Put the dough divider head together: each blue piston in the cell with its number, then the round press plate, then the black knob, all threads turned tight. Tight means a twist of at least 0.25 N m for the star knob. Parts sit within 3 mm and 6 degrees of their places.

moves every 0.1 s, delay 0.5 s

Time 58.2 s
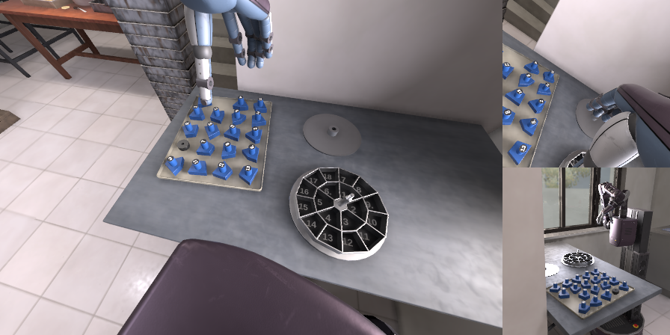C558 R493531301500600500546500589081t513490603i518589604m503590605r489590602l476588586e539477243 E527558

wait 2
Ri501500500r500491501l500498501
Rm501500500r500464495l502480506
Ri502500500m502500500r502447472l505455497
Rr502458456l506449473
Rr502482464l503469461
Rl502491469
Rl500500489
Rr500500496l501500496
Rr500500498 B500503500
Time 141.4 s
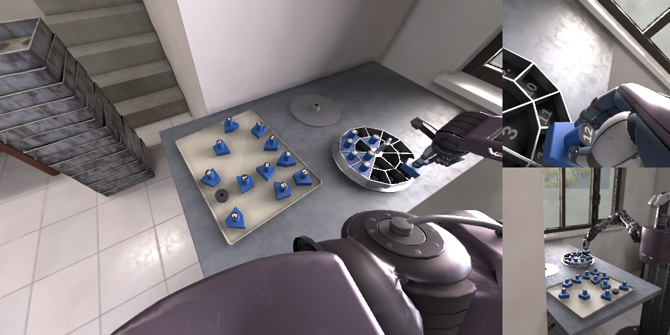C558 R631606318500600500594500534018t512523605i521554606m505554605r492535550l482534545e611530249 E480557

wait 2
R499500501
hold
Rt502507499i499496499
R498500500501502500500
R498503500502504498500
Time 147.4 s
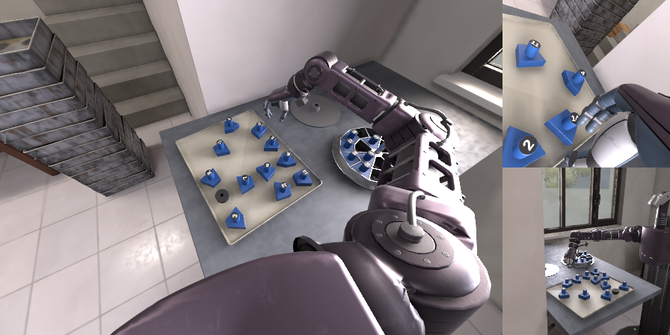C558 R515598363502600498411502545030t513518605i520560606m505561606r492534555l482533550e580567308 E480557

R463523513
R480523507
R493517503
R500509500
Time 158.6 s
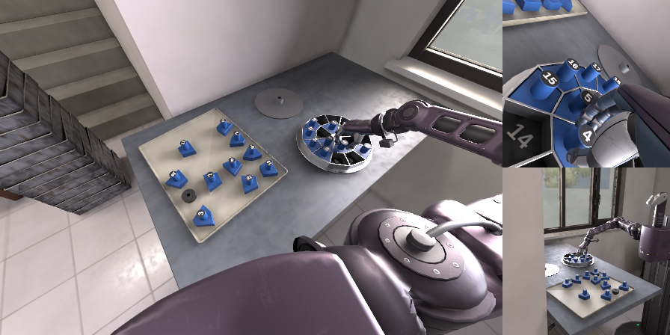C558 R582613343499600500431499572027t512519605i521558606m505559605r492535550l482534545e611546266 E480557

hold
R499497499l500500501
R498487499l500500501
R494477498500499500500
R477472494500496500500
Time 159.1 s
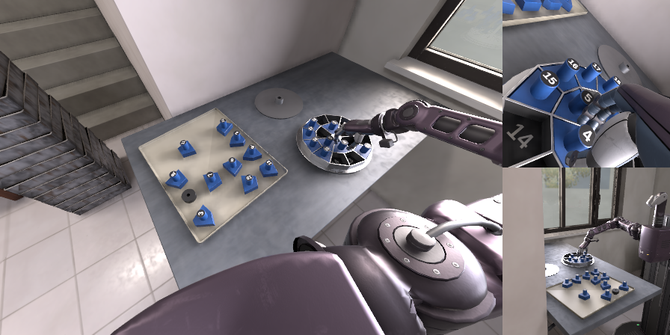C558 R582613343499600500431499572030t512518605i520561605m505561605r492534555l482533549e611546266 E480557

R458474489500492500500
R442483484500484499500
R435493482500478500500
R433499482499474500500
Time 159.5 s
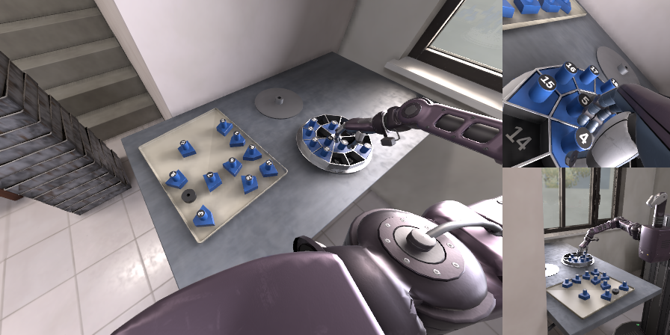C558 R582609342499600500431499572030t512518605i520561605m505561605r492534555l482533550e612545265 E480557

R432500482499473500500
R432500482500473500500
R432500481500473501500
R433500481500474501500
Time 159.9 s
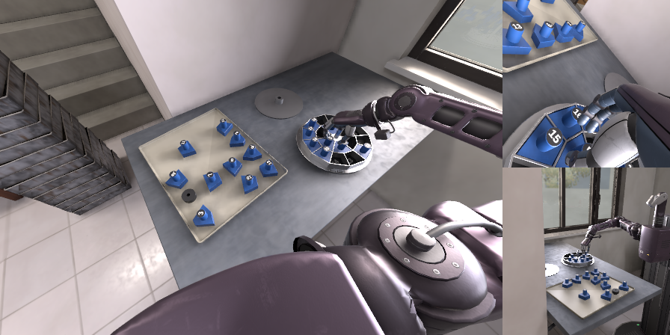C558 R558601336500600501416500554030t512518605i520561605m505561605r492534555l482533550e611545267 E480557

R433500481500474500500e470515547
R433500482500473500500
R432500482500473500500
R432500481500474500500
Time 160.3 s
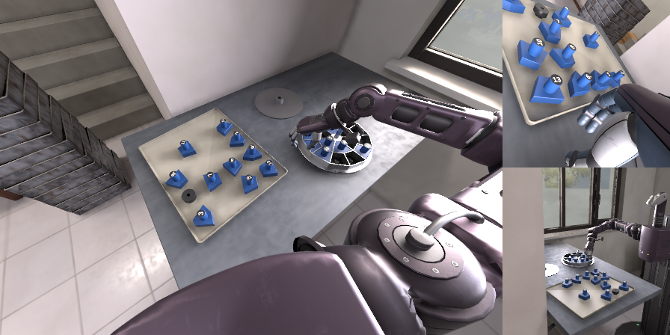C558 R535602330500600500403500523030t512518605i520561605m505561605r492534555l482533550e606551282 E480557

R434499481500474500500
R433499481500474501500e437510538
R435500482500476501500e435507531
R444505483500483500500e441506522
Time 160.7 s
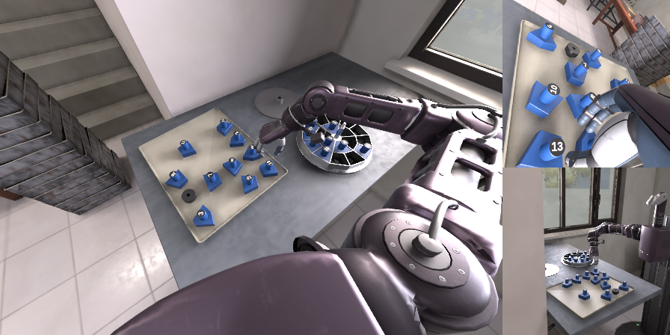C558 R508602323500600500401500486030t512518605i520561605m505561605r492534555l482533550e591558302 E480557

R456509486500490500500
R474511491
R489511496
R497507498
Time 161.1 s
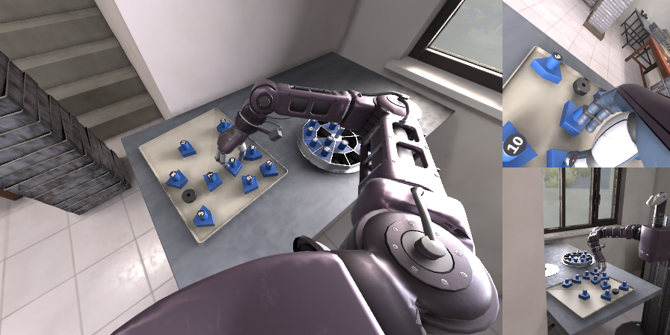C558 R481602316500600500412500452030t512518605i520561605m505561605r492534555l482533550e565562318 E480557

hold
hold
hold
R500500499
